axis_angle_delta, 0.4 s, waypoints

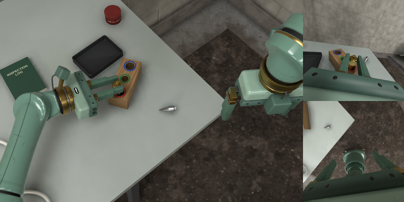R 470 -86 1040, 0 0 -100, 0 -100 0, 110. L 648 189 890, 35 -92 -19, -94 -35 1, 23. Camera 211 164 1608, 47 -7 -88, -11 -99 3

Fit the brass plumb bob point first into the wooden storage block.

right position: 0.0 0.0 0.0
left position: 0.0 0.0 -1.1; gripper: 0.0
